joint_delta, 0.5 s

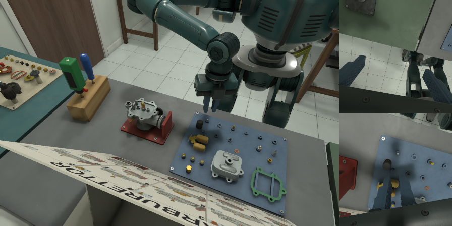R joints 100 44 -105 117 -87 80 45, 395 -160 105, 0 -1 -100, -46 89 -1, 16. L joints 141 77 -110 115 -67 113 -140, 331 366 308, 0 0 -100, 0 -100 0, 110. Torso joints 362. Base. Camera 861 -113 563, -63 -25 -73, -37 93 0

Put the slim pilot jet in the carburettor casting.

R449346495491451462274500 L500500500500500499500500 B500500500
